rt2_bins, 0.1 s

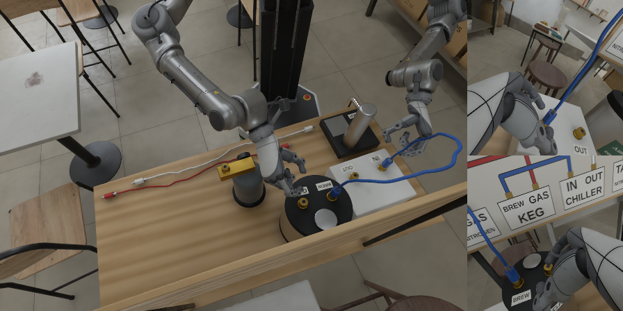R 797 -96 285, 26 73 -63, 95 -32 1, 21, tips 15 25 122, 17 76 124, 7 47 80, -11 44 71. L 680 203 195, 41 -74 -53, -84 -53 9, 20, tips 16 -25 122, 17 -76 123, 7 -47 80, -11 -44 71. Base. Camera 1041 -232 917, -46 -5 -88, 5 100 -8

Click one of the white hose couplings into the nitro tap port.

0 121 110 129 115 130 130 204 128 128 128 128 128 128 128 128 128 128 128 128 124 124 133 128 132 129 206 128 128 128 128 128 128 128 128 128 128 128 128 128 128 128
